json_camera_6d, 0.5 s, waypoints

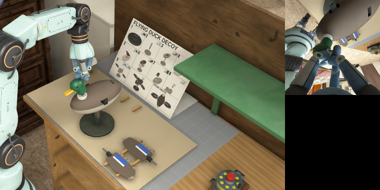R -217 -59 1529, 5 90 43, 92 13 -38, 25, tips 0 8 138, -26 -17 119, 22 -1 129. Base. Camera 1268, 6 -75 -66
{"arm": {"position": [-0.217, -0.059, 1.529], "rotation": [0.398, -0.411, 0.820, 0.916, 0.126, -0.382], "gripper": 0.025, "thumb": [0.000, 0.008, 0.138], "index": [-0.026, -0.017, 0.119], "middle": [0.022, -0.001, 0.129]}, "base": [0.000, 0.000, 0.000]}

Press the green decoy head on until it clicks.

{"arm": {"position": [-0.217, -0.059, 1.529], "rotation": [0.398, -0.411, 0.820, 0.916, 0.126, -0.382], "gripper": 0.000, "thumb": [0.000, -0.004, 0.147], "index": [0.003, 0.002, 0.147], "middle": [-0.004, 0.002, 0.147]}, "base": [0.000, 0.000, 0.000]}
